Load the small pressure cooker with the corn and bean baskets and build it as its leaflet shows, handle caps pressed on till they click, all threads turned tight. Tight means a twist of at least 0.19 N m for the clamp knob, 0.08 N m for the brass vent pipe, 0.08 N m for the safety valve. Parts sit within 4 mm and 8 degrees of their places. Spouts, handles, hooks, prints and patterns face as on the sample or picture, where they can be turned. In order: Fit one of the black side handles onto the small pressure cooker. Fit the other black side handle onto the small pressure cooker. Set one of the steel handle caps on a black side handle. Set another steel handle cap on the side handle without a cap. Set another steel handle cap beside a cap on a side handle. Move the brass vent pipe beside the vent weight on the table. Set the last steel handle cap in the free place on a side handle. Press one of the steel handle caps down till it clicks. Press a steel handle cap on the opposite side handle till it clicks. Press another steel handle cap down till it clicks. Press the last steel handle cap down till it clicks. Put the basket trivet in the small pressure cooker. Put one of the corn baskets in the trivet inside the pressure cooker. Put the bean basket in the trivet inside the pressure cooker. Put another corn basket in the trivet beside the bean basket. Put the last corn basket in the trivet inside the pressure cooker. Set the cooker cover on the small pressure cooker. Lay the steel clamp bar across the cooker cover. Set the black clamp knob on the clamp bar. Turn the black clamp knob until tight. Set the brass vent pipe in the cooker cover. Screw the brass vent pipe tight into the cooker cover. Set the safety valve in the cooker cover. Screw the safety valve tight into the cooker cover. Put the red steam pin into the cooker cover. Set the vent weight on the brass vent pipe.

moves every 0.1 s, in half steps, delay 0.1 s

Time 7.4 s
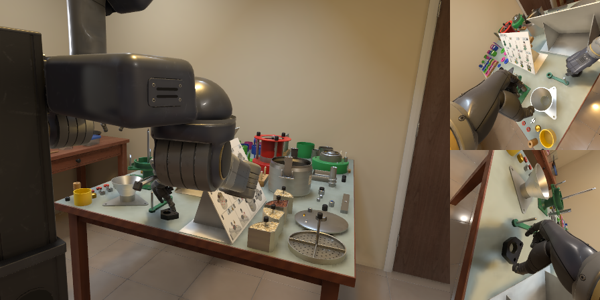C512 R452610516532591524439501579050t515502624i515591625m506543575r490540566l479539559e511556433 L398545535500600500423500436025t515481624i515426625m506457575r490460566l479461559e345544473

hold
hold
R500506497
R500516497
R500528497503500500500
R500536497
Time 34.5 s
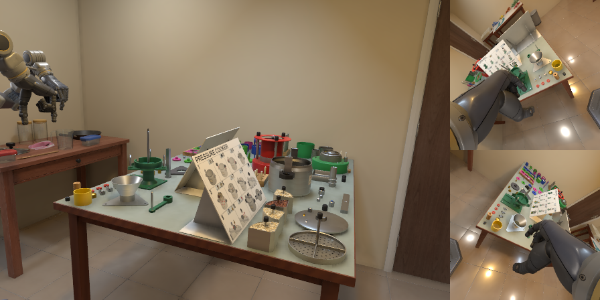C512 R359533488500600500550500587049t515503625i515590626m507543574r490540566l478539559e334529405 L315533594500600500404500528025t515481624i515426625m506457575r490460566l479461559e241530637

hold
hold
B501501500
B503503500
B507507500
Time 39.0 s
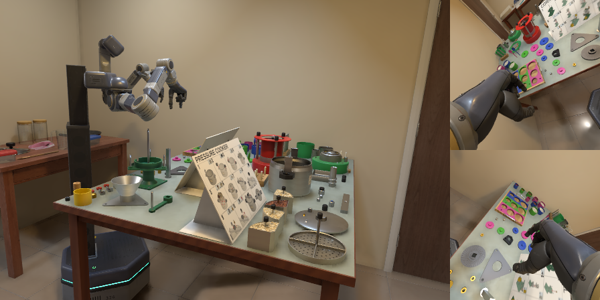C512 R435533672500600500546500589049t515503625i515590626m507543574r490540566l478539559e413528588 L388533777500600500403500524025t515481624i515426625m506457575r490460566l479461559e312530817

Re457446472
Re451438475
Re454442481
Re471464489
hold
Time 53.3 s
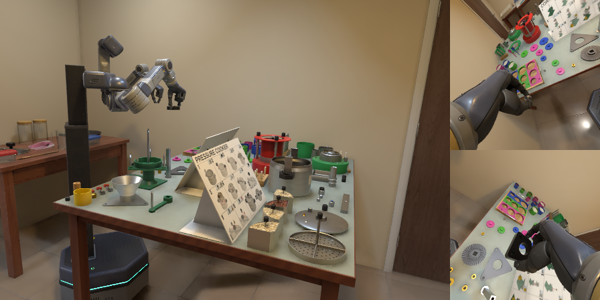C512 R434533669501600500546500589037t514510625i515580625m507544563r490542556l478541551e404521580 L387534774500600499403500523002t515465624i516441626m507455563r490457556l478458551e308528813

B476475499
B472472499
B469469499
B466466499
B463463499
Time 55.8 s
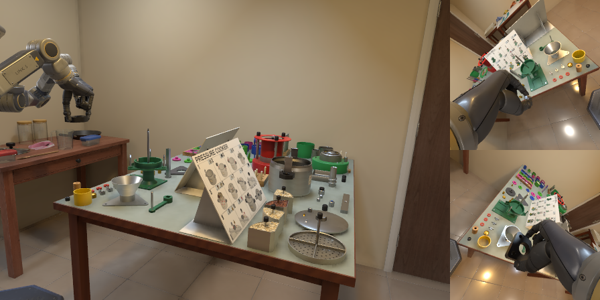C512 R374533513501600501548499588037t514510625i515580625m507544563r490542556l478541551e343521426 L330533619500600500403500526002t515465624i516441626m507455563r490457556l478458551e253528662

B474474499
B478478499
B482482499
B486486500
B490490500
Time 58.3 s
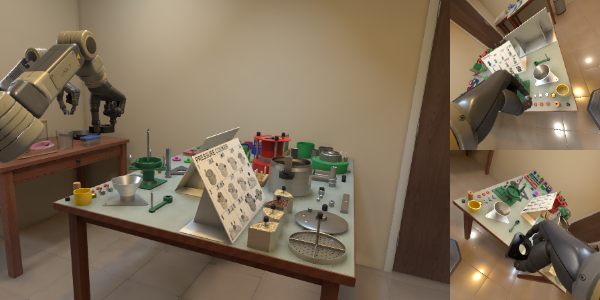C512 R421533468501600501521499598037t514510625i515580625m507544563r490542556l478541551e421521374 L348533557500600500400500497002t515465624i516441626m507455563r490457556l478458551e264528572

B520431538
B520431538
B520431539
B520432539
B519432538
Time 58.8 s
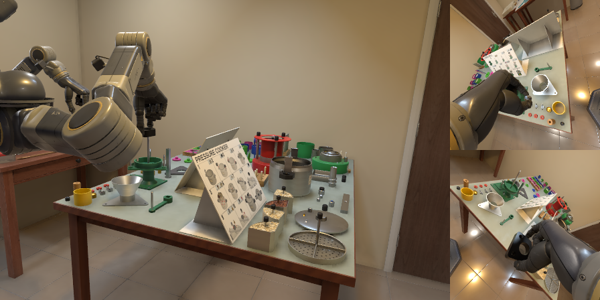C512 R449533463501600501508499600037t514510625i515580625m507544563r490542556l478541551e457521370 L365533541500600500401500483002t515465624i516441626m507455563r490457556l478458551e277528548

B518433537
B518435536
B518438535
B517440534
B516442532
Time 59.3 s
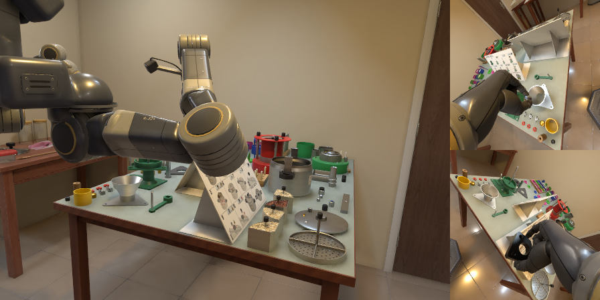C512 R479533461500600501493499600037t514510625i515580625m507544563r490542556l478541551e499521371 L384533527500600500405500469002t515465624i516441626m507455563r490457556l478458551e296528521

B515446530
B514450528
B513453526
B512457524
B510462522
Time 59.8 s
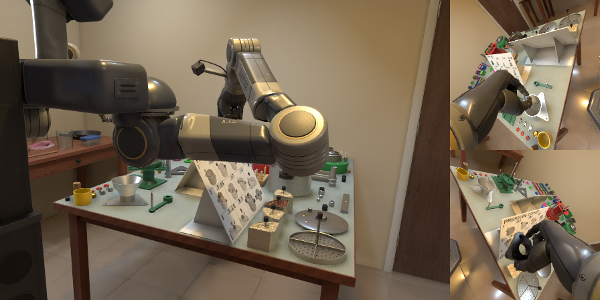C512 R503533464500600501482499598037t514510625i515580625m507544563r490542556l478541551e534521376 L401533518500600500409500459002t515465624i516441626m507455563r490457556l478458551e314528502

B509466519
B508471516
B506476513
B505481510
B504487507
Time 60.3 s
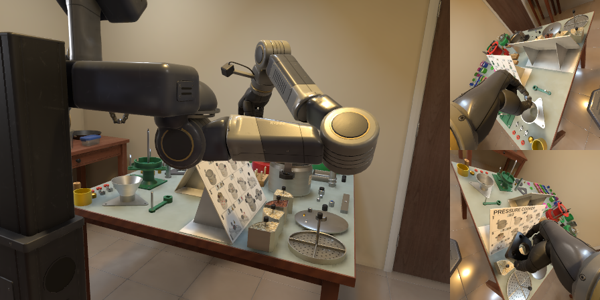C512 R517533467500600501475499597037t514510625i515580625m507544563r490542556l478541551e554521381 L412533513500600500412500452002t515465624i516441626m507455563r490457556l478458551e326528491

B502492505
hold
B499497502
B498492504
B497486508
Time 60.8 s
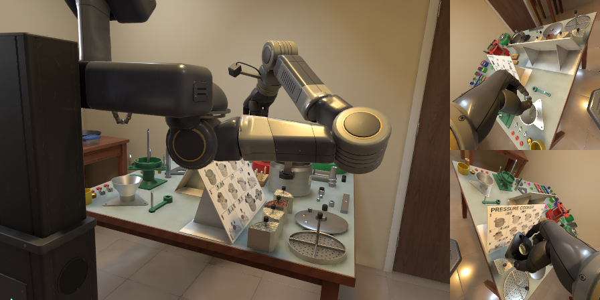C512 R520533467500600501473499596037t514510625i515580625m507544563r490542556l478541551e559521383 L414533512500600500413500451002t515465624i516441626m507455563r490457556l478458551e329528488

B495480511
B494475513
B493470516
B492465519
B491460522
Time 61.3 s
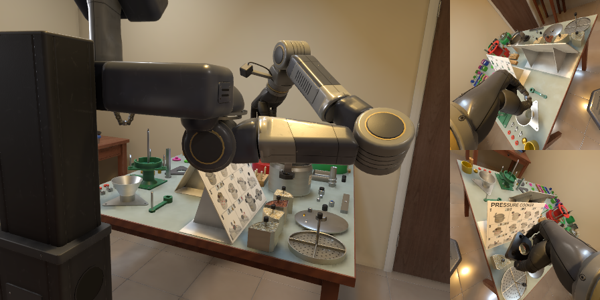C512 R528533464500600501468499595037t514510625i515580625m507544563r490542556l478541551e573521381 L420533503500600500416500446002t515465624i516441626m507455563r490457556l478458551e338528472

B491456524
B490453526
Lt500485495 B489449528
B488444530
B487441532
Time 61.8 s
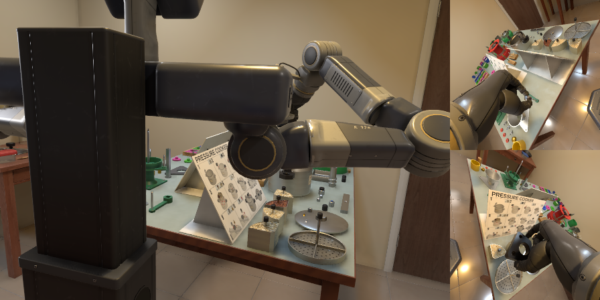C512 R542533459500600501460499592037t514510625i515580625m507544563r490542556l478541551e592521381 L431534488500600500421500439002t515465624i516441626m507455563r490457556l478458551e350528453

B487438534
B487436535
B486434536
B486432537
B486431538
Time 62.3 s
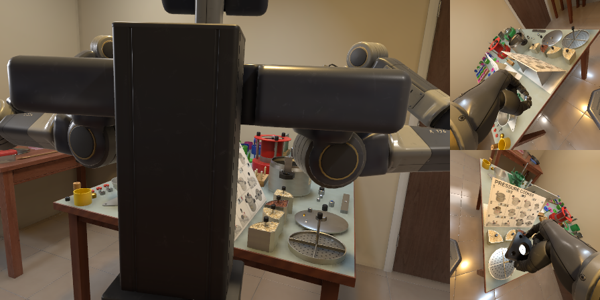C512 R566533454500600501447499585037t514510625i515580625m507544563r490542556l478541551e631521384 L452533466500600500431500428002t515465624i516441626m507455563r490457556l478458551e381528416

B485430538
B485430538
B486430539
B486430539
B486431538
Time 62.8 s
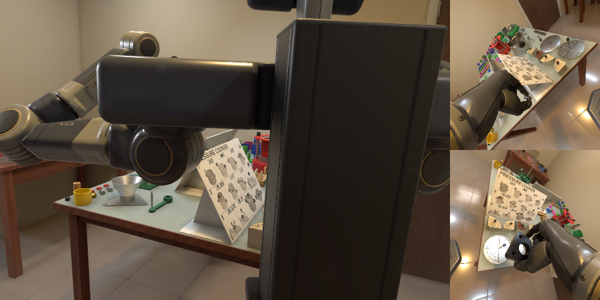C512 R591533452500600501435499576037t514510625i515580625m507544563r490542556l478541551e666521393 L476533447500600500442500418002t515465624i516441626m507455563r490457556l478458551e414528387

B486432537
B486434536
Lt502485495 B486436534
B487439533
B488442532
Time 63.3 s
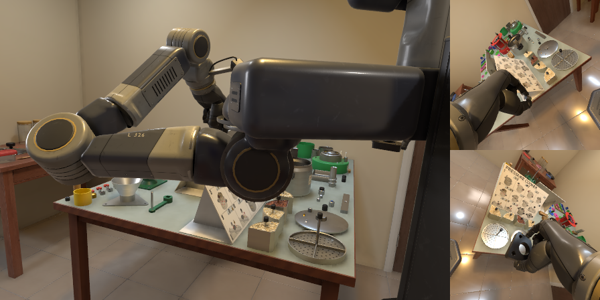C512 R613533453500600501426499567037t514510625i515580625m507544563r490542556l478541551e691521403 L500533434500600500453500412002t515465624i516441626m507455563r490457556l478458551e441528369

B488445530
Rt500523496m500501500r500501500 B489449528
B490453526
B490457524
B491461521
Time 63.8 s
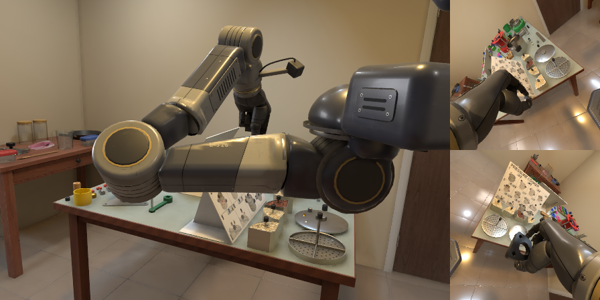C512 R632533457499600501418499558038t514510624i515580625m507545563r490543556l478541551e715521416 L522533425500600500464500407002t515465624i516441626m507455563r490457556l478458551e471528353

B493466518
B494472516
B494477513
Rt503522497 B495482510
B497487507
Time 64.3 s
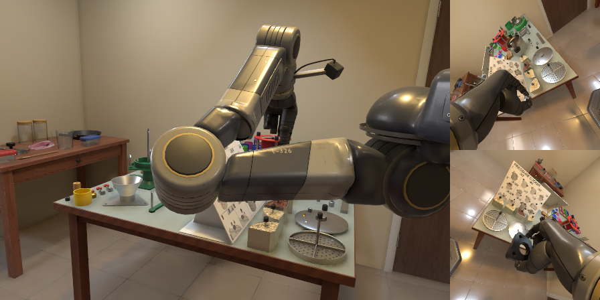C512 R643533461499600501415499552038t513510624i515580625m507545563r490543556l478541551e729521425 L535533421500600500470500405002t515465624i516441626m507455563r490457556l478458551e489528346

B499492504
hold
hold
hold
L499498496
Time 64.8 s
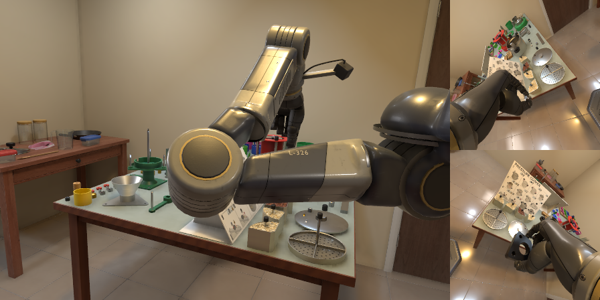C512 R645533462500600501414499551038t514510624i515580625m507545563r490543556l478541551e732521427 L538533420500600500471500404002t515465624i516441626m507455563r490457556l478458551e493528345

hold
hold
hold
hold
hold
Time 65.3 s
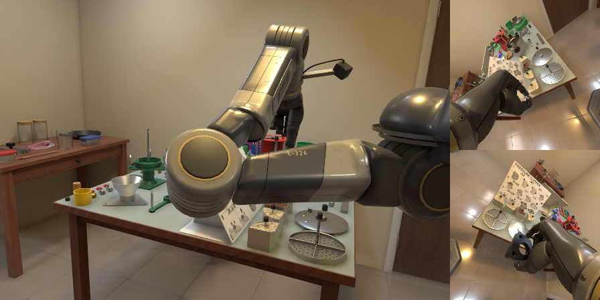C512 R645533461500600501414499551038t514510624i515580625m507545563r490543556l478541551e732521427 L538533420500600500471500404002t515465624i516441626m507455563r490457556l478458551e493528345

hold
B501497502
B503492505
B506487507
B508482510
B510477513
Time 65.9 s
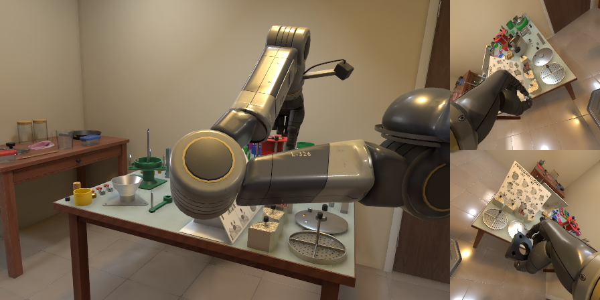C512 R646533463500600501413499550038t514510624i515580625m507545563r490543556l478541551e733521431 L539533421500600500473500404002t515465624i516441626m507455563r490457556l478458551e496528345

B511473515
B513469517
B515465520
B517461523
B519458525
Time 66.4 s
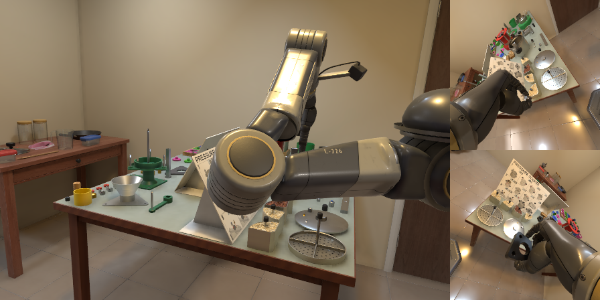C512 R652533479500600501410499544038t514510624i515580625m507545563r490543556l478541551e742521455 L548533429500600500480500402002t515465624i516441626m507455563r490457556l478458551e513528351

B521454527
B522450529
B523447530
B525445532
B526442533
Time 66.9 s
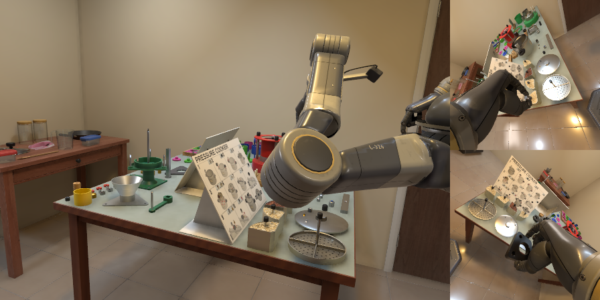C512 R658533501500600501406499534038t514510624i515580625m507545563r490543556l478541551e749521483 L560533440500600500489500401002t515465624i516441626m507455563r490457556l478458551e530528358

B527440535
B528438536
B529437537
B529435537
B529435537
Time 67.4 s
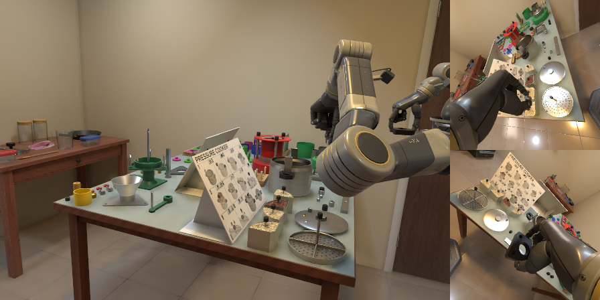C512 R663533531499600501402499521038t514510624i515580625m507545563r490543556l478541551e756521526 L574533458500600500503500400002t515465624i516441626m507455563r490457556l478458551e556528373

B530434538
B530434538
B530434538
B530435538
B529436538
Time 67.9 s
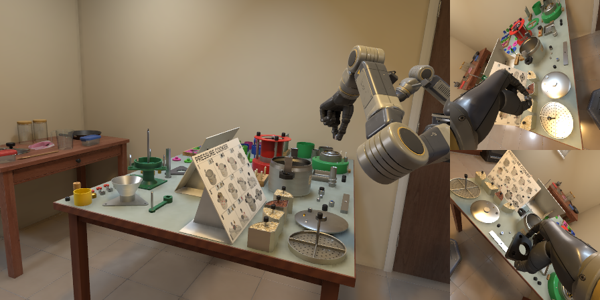C512 R664533565499600501400499507038t514510624i515580625m507545563r490543556l478541551e756521574 L586533480500600500518500402002t515465624i516441626m507455563r490457556l478458551e581528392

B528437537
B528439535
Lt503485495i502514496 B527441534
B526443533
B524445532
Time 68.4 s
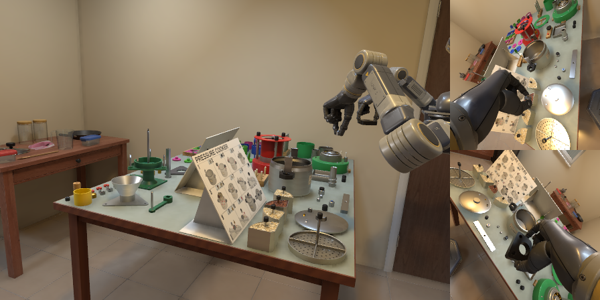C512 R660533597499600500400499493038t514510624i515580625m507545563r490543556l478541551e750521618 L595533502500600500531500405002t515465624i516441626m507455563r490457556l478458551e602528414

B523447530
B522451529
Lt500486496i503515495 B521454527
B518458524
B516462522
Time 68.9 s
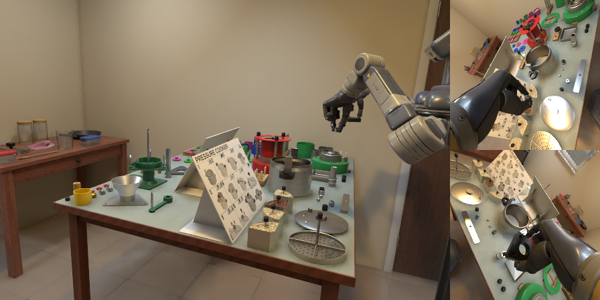C512 R653533622499600500402499481038t514510624i515580625m507545563r490543556l478541551e740521654 L600533520500600500542500409002t517464624i515440627m507455563r490457556l478458551e617528434

B515466520
B513470517
B511474514
B509478512
B507483510
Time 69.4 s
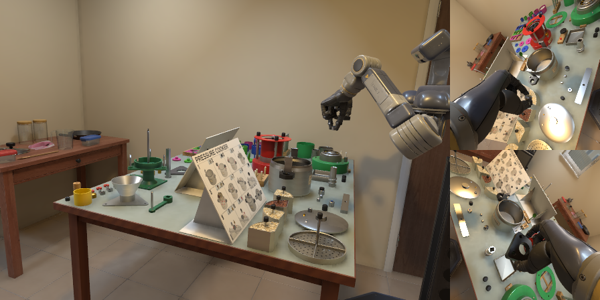C512 R647533639499600500404499473038t514510624i515580625m507545563r490543556l478541551e731521679 L602533533500600500549500413002t517464625i517440627m507455563r490457556l478458551e626528449

B505488507
B503493504
hold
hold
hold
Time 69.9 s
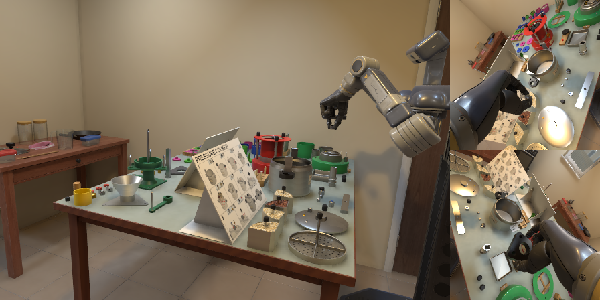C512 R645533643499600500404499472038t514510624i515580625m507545563r490543556l478541551e729521683 L602533536500600500551500414002t517464625i517440627m507455563r490457556l478458551e627528452

hold
hold
R501498501
R503488500
R501478499500502500500
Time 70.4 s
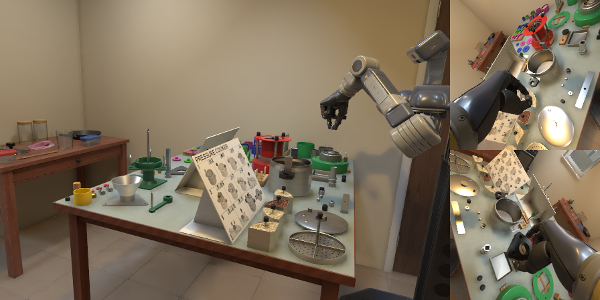C512 R645533643499600500404499472038t514510624i515580625m507545563r490543556l478541551e729521683 L602533536500600500551500414002t517464625i517440627m507455563r490457556l478458551e627528452

R492480497500508500500
R480494497500512500500
R465518498500514500500
R452542499499518501500
R442560497499520501500e467494504
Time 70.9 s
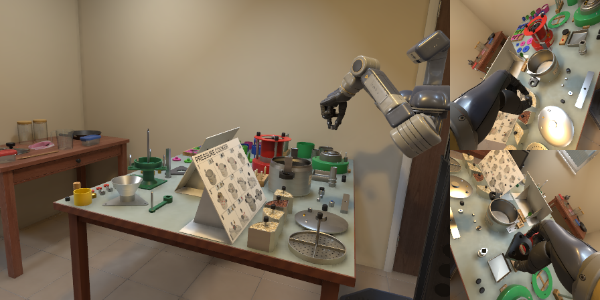C512 R639533642499600500402499481038t514510624i515580625m507545563r490543556l478541551e724517683 L602533536500600500551500414002t517464625i517440627m507455563r490457556l478458551e627528452

R434568497499522501500e460492505
R431570497500524503500e449494505
R429570496500524503500e440498504
R429570496499524501500
R429572498499526501500
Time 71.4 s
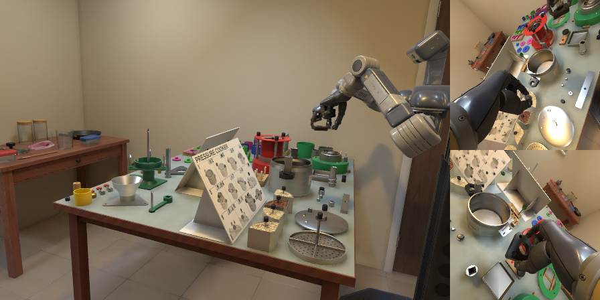C512 R621550642499600499400499501038t514510624i515580625m507545563r490543556l478541551e713515684 L602533536500600500551500414002t517464625i517440627m507455563r490457556l478458551e627528452

R429572498501526501500 Lt500487495i502516494
R431570497501524501500
R438562496500522503500e428520488
R448554497500518503500e441518487
R460548499500516503500e452520488
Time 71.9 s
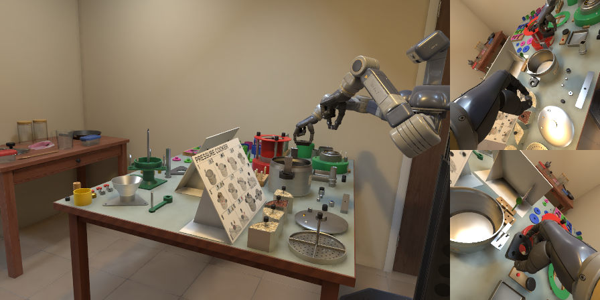C512 R600571641499600499403499525038t514510624i515580625m507545563r490543556l478541551e689520682 L602533536500600500551500414002t516465624i517441626m507455563r490457556l478458551e627528451

R473542498500514503500
R489534500
R499526501500502500500
R503514500
hold
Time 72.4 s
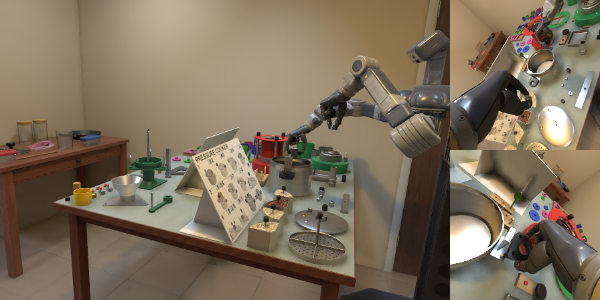C512 R595581641498600499405498532038t514510624i515580625m507545563r490543556l478541551e685525681 L602533536500600500551500414002t516465624i517441626m507455563r490457556l478458551e627528451

hold
hold
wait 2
R503498503
hold
hold
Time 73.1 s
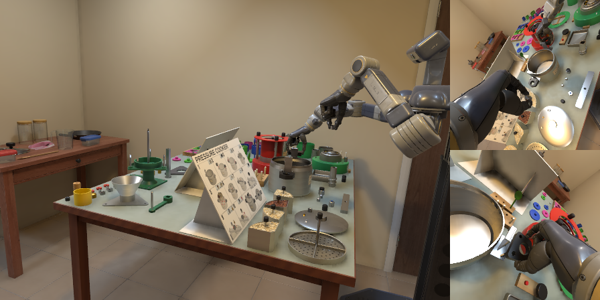C512 R595581641498600499405498532038t514510624i515580625m507545563r490543556l478541551e685525681 L602533536500600500551500414002t516465624i517441626m507455563r490457556l478458551e627528451

R503500500
hold
hold
R502504496
R499510490499502501500
R500516489
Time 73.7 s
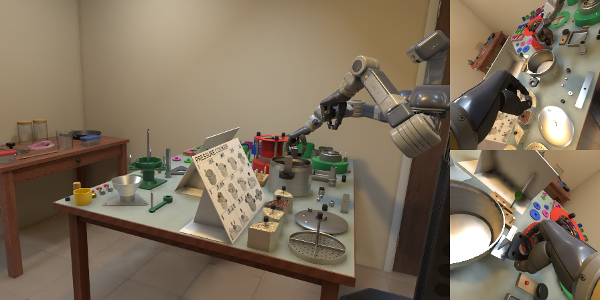C512 R595582640498600499405498533038t514510624i515580625m507545563r490543556l478541551e685526681 L602533536500600500551500414002t516465624i517441626m507455563r490457556l478458551e627528452

R500520492
R500520494499500501500e496508498
R501520499
R503518500
R503520500
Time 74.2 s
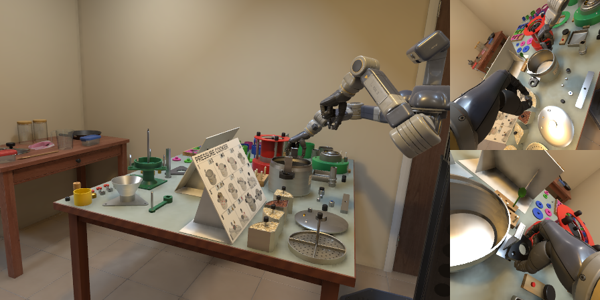C512 R595588639497600498406498533038t514510624i515580625m507545563r490543556l478541551e683529680 L602533536500600500551500414002t516465624i517441626m507455563r490457556l478458551e627528452

R503518500
R503514500
R503508500
hold
hold
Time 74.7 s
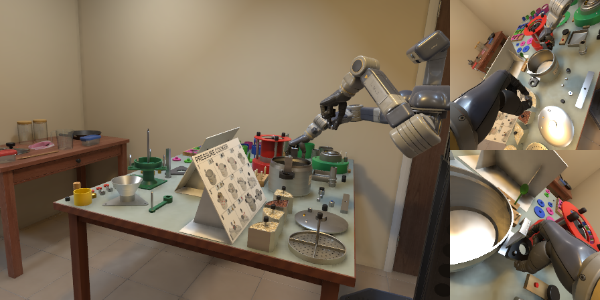C512 R595592639497600497406498533038t514510624i515580625m507545563r490543556l478541551e683532680 L602533536500600500551500414002t516465624i517441626m507455563r490457556l478458551e627528452

Rt502517499i502483498
Rt500506500i500494500
Rt500499500i500501500
Rt500498500i500502500
Rt500497500i500503500
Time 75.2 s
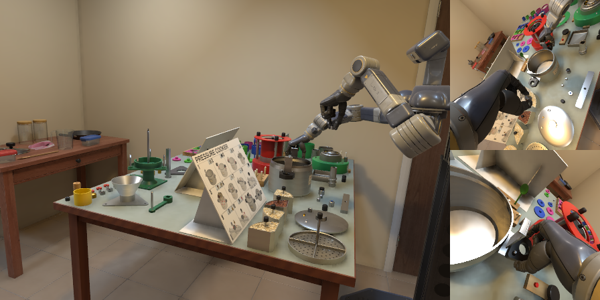C512 R595592639497600497406498533040t515509624i515582626m507545563r490543556l478541551e683532680 L602533536500600500551500414002t516465624i517441626m507455563r490457556l478458551e627528452

Rt500496500i500504500
Rt500493500i500508500m500499505r500498503l500499501
Rt500496500m500498507r500497504l501498505
Ri500504500m500498507r500499505l500499504
Rt500501500m500500506r500499503
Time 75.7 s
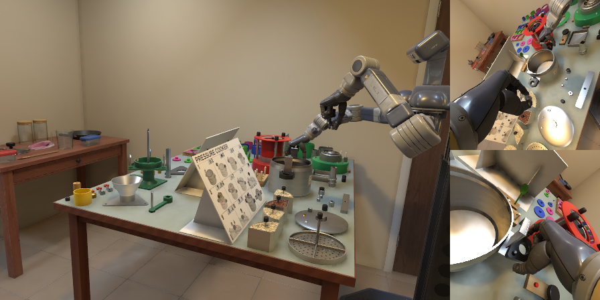C512 R595592639497600497406498533050t515502624i515590626m507544568r490541559l478540554e683532680 L602533536500600500551500414002t516465624i517441626m507455563r490457556l478458551e627528452

Rm500500505r500500502l500500502
Rr500500502
Rr500500502l500500503
Rr500500502l501500502
Rr500500502
R501496499r500500502l501500501
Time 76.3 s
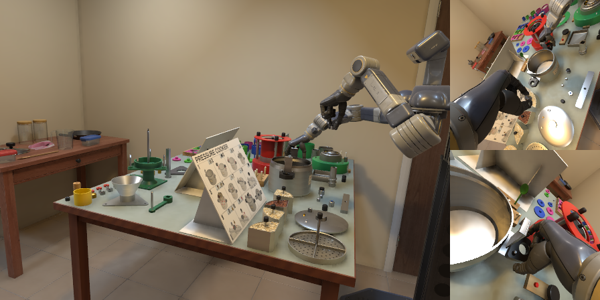C512 R595592639497600497406498533049t514503624i515590626m507543574r490540564l478540558e683532680 L602533536500600500551500414002t516465624i517441626m507455563r490457556l478458551e627528452

R501486499r500500502
R503470500
R503448500l500499501e497466500
R501434499e499458499
R501454499 Lt502486495i501514495
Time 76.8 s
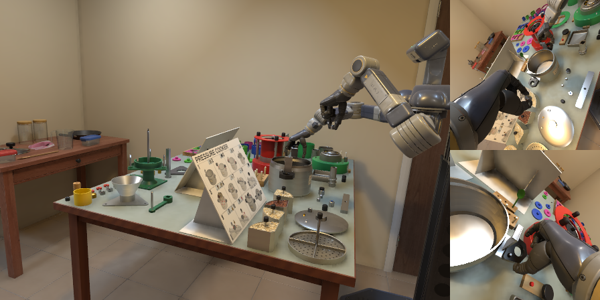C512 R595582639497600498406498533049t514503624i515590626m507543574r490540566l478539560e684525680 L602533536500600500551500414002t516465624i517441626m507455563r490457556l478458551e627528451

hold
hold
hold
hold
hold
L504500499
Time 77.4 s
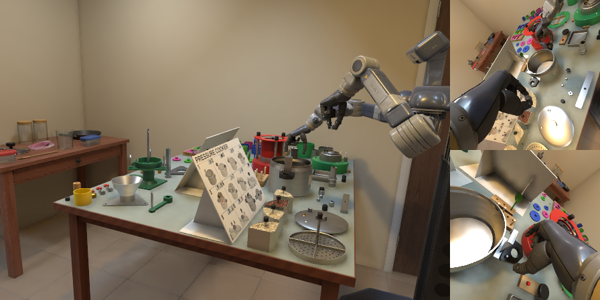C512 R595580639497600497406498533049t514503624i515590626m507543574r490540566l478539560e684524680 L602533536500600500551500414002t517465624i516441626m507455563r490457556l478458551e627528452

L506500500t499486496
hold
hold
hold
R498472483501500499500t500504500i500497500 L503486500
